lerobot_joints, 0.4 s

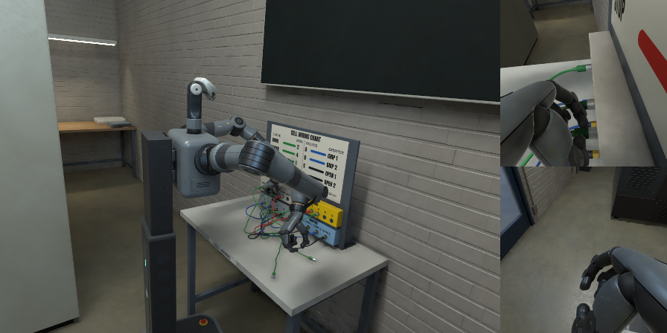R joints 91 113 -117 119 -100 95 32, 285 -490 228, 18 -48 -86, -98 -3 -19, 8, tips 17 29 107, 25 64 109, 6 44 75, -13 40 67. L joints 96 37 -118 74 -92 77 3, 598 189 148, 46 4 -89, 45 -87 19, 0, tips 12 -35 107, 25 -56 110, 6 -45 64, -14 -44 56. Torso joints 746. Base. Camera -339 -1273 807, 44 85 -27, 89 -45 6
{"right_j1.pos": 91.0, "right_j2.pos": 113.1, "right_j3.pos": -116.9, "right_j4.pos": 119.0, "right_j5.pos": -99.8, "right_j6.pos": 95.4, "right_j7.pos": 31.6, "right_grip.pos": 9, "right_thumb_x.pos": 16.8, "right_thumb_y.pos": 28.9, "right_thumb_z.pos": 107.5, "right_index_x.pos": 25.5, "right_index_y.pos": 63.5, "right_index_z.pos": 108.9, "right_middle_x.pos": 5.6, "right_middle_y.pos": 43.9, "right_middle_z.pos": 74.5, "right_ring_x.pos": -13.1, "right_ring_y.pos": 40.3, "right_ring_z.pos": 66.5, "left_j1.pos": 95.6, "left_j2.pos": 37.2, "left_j3.pos": -118.2, "left_j4.pos": 73.8, "left_j5.pos": -91.9, "left_j6.pos": 76.7, "left_j7.pos": 3.5, "left_grip.pos": 0, "left_thumb_x.pos": 11.7, "left_thumb_y.pos": -35.4, "left_thumb_z.pos": 107.3, "left_index_x.pos": 24.7, "left_index_y.pos": -55.9, "left_index_z.pos": 109.7, "left_middle_x.pos": 5.6, "left_middle_y.pos": -44.8, "left_middle_z.pos": 63.6, "left_ring_x.pos": -13.6, "left_ring_y.pos": -43.5, "left_ring_z.pos": 56.4, "t1.pos": 745.7, "forward.pos": 0.0, "left.pos": 0.0, "turn_left.pos": 0.0}

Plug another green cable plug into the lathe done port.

{"right_j1.pos": 90.9, "right_j2.pos": 112.4, "right_j3.pos": -116.9, "right_j4.pos": 118.5, "right_j5.pos": -99.6, "right_j6.pos": 95.2, "right_j7.pos": 31.7, "right_grip.pos": 8, "right_thumb_x.pos": 16.5, "right_thumb_y.pos": 28.9, "right_thumb_z.pos": 107.5, "right_index_x.pos": 25.4, "right_index_y.pos": 64.2, "right_index_z.pos": 109.0, "right_middle_x.pos": 5.6, "right_middle_y.pos": 43.8, "right_middle_z.pos": 73.8, "right_ring_x.pos": -13.3, "right_ring_y.pos": 40.4, "right_ring_z.pos": 65.9, "left_j1.pos": 95.3, "left_j2.pos": 36.7, "left_j3.pos": -117.9, "left_j4.pos": 72.0, "left_j5.pos": -91.7, "left_j6.pos": 76.6, "left_j7.pos": 2.2, "left_grip.pos": 0, "left_thumb_x.pos": 20.6, "left_thumb_y.pos": -53.4, "left_thumb_z.pos": 96.7, "left_index_x.pos": 23.7, "left_index_y.pos": -37.2, "left_index_z.pos": 96.5, "left_middle_x.pos": 5.6, "left_middle_y.pos": -44.8, "left_middle_z.pos": 63.6, "left_ring_x.pos": -13.6, "left_ring_y.pos": -43.5, "left_ring_z.pos": 56.4, "t1.pos": 745.6, "forward.pos": 0.0, "left.pos": 0.0, "turn_left.pos": 0.0}
